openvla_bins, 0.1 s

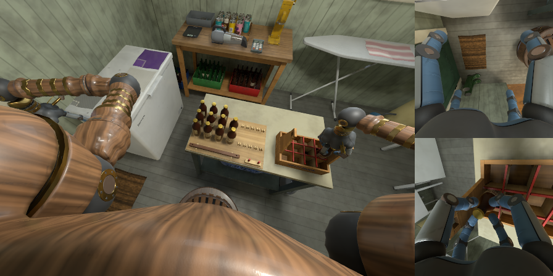R 692 60 777, 39 51 77, -45 -62 64, 42, tips 0 -31 179, 30 -1 178, 0 31 179, -35 1 179. L -739 -42 747, 0 47 88, 90 -39 21, 195, tips 0 110 179, 110 0 179, 0 -110 179, -110 0 179. Base. Camera 880, 0 -46 -89

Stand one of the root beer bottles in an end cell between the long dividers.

119 121 119 128 125 130 54 128 128 128 128 128 128 128 128 128 128 128 128 128 128 128 128 128 128 255 128 128 128 128 128 128 128 128 128 128 128 128 128 128 128
